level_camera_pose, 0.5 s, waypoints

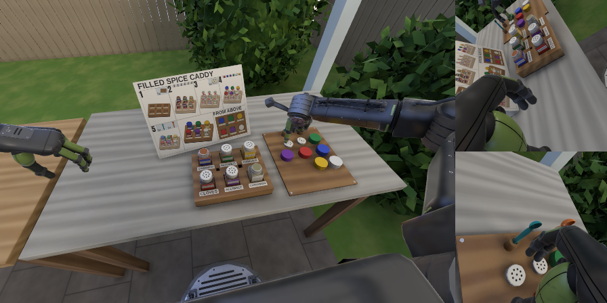R 252 497 506, -1 100 -1, 53 1 85, 59, tips 15 10 125, 24 84 126, 7 84 125, -10 40 66, -21 39 59. L -399 360 242, 0 100 -1, -94 0 -35, 61, tips 15 -9 125, 24 -85 126, 6 -85 125, -10 -40 66, -21 -39 60. Base. Head -11 50. Camera 572, 0 77 64, 100 0 0
R563624376499600499553501585059t500500500i500500500m500500500r500500500l500500500 L400590311500600499406500465061t500500500i500500500m500500500r500500500l500500500 B500500500 E500500

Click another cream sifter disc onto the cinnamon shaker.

R568630379502600500576499565059 Lm500499500 E501500
